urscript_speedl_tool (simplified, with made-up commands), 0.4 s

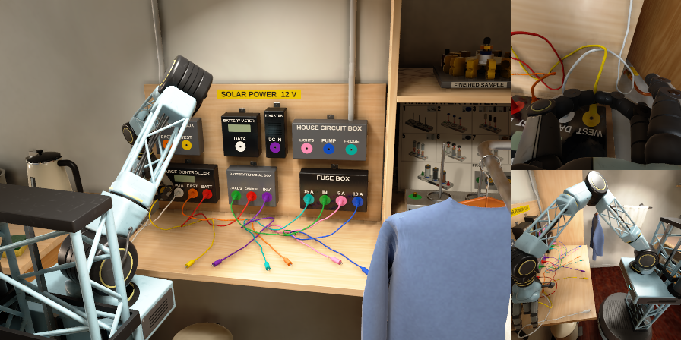R -399 737 1702, 10 99 12, -98 7 18, 0, tips 0 -13 159, 30 93 177, 0 8 161, -30 93 177. Base. Camera 836, -2 35 94, 100 5 0

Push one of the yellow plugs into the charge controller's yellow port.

speedl(in_tool([-0.033, -0.002, 0.005, 0.00, 0.01, 0.01]), a=5)
rq_move(255)
set_thumb([0.000, 0.000, 0.000])
set_index([0.000, 0.000, 0.000])
set_middle([0.000, 0.000, 0.000])
set_ring([0.000, 0.000, 0.000])
set_base([0.000, 0.000, 0.000])
